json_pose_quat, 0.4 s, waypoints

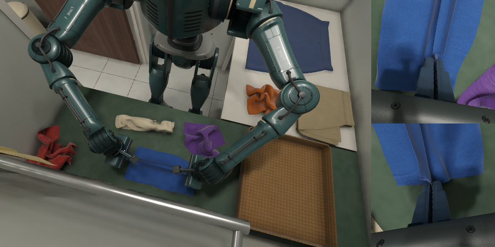R 542 -72 823, 4 13 -99, 100 -1 4, 2. L 536 166 820, 2 -34 -94, -100 -1 -2, 2. Base. Camera 603 151 1530, -35 -5 -93, -26 96 5
{"right": {"position": [0.542, -0.072, 0.823], "rotation": [0.033, -0.707, -0.703, -0.061], "gripper": 0.002}, "left": {"position": [0.536, 0.166, 0.820], "rotation": [0.112, 0.698, -0.696, 0.129], "gripper": 0.002}, "base": [0.000, 0.000, 0.000]}

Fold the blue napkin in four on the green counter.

{"right": {"position": [0.536, -0.074, 0.803], "rotation": [0.043, -0.706, -0.705, -0.049], "gripper": 0.006}, "left": {"position": [0.529, 0.168, 0.800], "rotation": [0.119, 0.699, -0.695, 0.119], "gripper": 0.000}}
